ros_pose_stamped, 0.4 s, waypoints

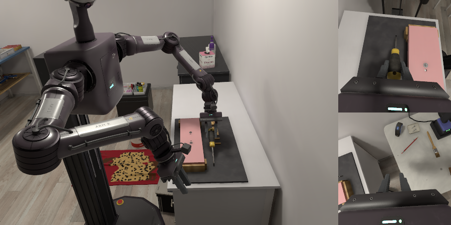R 455 -305 223, 45 -8 -89, -17 -99 0, 26. L 528 179 91, 6 -54 -84, -99 -12 0, 32. Base. Camera 551 -908 863, -18 85 -50, 98 17 -7
right_pose: {position: {x: 0.4548, y: -0.3047, z: 0.2230}, orientation: {x: 0.969, y: -0.082, z: 0.232, w: 0.020}}
right_gripper: {position: 0.0262}
left_pose: {position: {x: 0.5279, y: 0.1790, z: 0.0906}, orientation: {x: 0.719, y: -0.636, z: 0.210, w: 0.188}}
left_gripper: {position: 0.0319}
base: {forward: 0.0000, left: 0.0000, turn_left: 0.000}

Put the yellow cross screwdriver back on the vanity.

right_pose: {position: {x: 0.4551, y: -0.3050, z: 0.2229}, orientation: {x: 0.969, y: -0.082, z: 0.231, w: 0.019}}
left_pose: {position: {x: 0.5254, y: 0.1935, z: 0.0446}, orientation: {x: 0.721, y: -0.636, z: 0.207, w: 0.183}}
left_gripper: {position: 0.0003}
base: {forward: -0.0001, left: 0.0000, turn_left: -0.001}
